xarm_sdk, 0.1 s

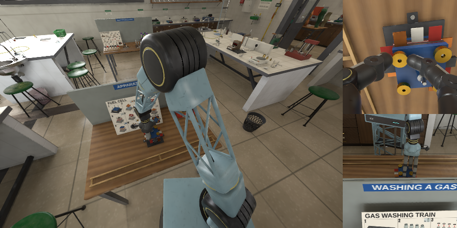R 510 355 893, 0 0 -100, 99 15 0, 21, tips 0 -23 175, 30 108 170, 0 21 178, -30 111 168. Camera 20 201 1643, 69 -2 -73, -3 -100 0
arm.set_servo_cartesian([510.3, 355.0, 893.2, -179.9, 0.1, 98.8])
arm.set_gripper_position(115)
arm.move_thumb(0.0, -23.2, 175.1)
arm.move_index(30.3, 108.1, 169.8)
arm.move_middle(0.0, 20.7, 177.8)
arm.move_ring(-30.3, 111.1, 168.1)

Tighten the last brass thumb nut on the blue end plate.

arm.set_servo_cartesian([510.4, 354.2, 893.0, -180.4, 0.2, 99.8])
arm.move_thumb(0.0, -24.2, 175.1)
arm.move_index(30.3, 110.5, 168.4)
arm.move_middle(0.0, 20.7, 176.8)
arm.move_ring(-30.3, 112.4, 167.6)
